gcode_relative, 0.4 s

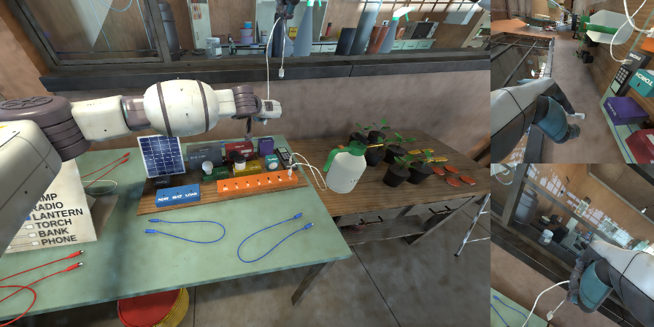R 967 -6 550, 28 9 -96, 90 33 30, 0, tips 24 49 134, 28 65 136, 9 56 79. L 942 29 219, 75 23 -62, -37 92 -12, 11, tips 21 -36 153, 23 -80 155, 9 -54 93. Base. Camera 233 11 575, 74 10 -66, 14 -99 0

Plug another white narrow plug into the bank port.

T1 G91 G1 X0.0 Y0.0 Z0.0 A0.0 B0.0 C0.0 S0.2
T2 G91 G1 X-2.0 Y-0.3 Z0.6
